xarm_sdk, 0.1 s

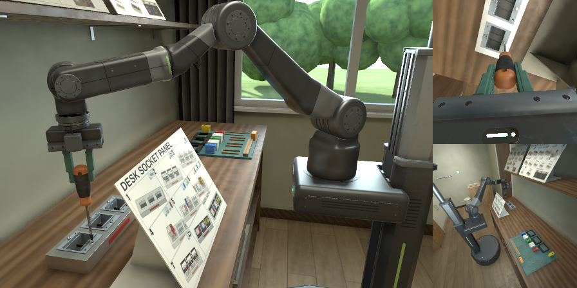R 669 367 229, 0 0 -100, -91 -43 0, 31. Base. Camera 216 979 541, 20 -93 -32, -98 -21 0
arm.set_servo_cartesian([669.1, 367.3, 228.6, 179.9, 0.0, -64.8])
arm.set_gripper_position(238)
base.move(0.0, 0.0, 0.0)

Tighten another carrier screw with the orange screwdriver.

arm.set_servo_cartesian([668.5, 367.0, 228.4, 179.8, 0.0, -35.3])
arm.set_gripper_position(166)
base.move(0.0, -0.2, 0.0)
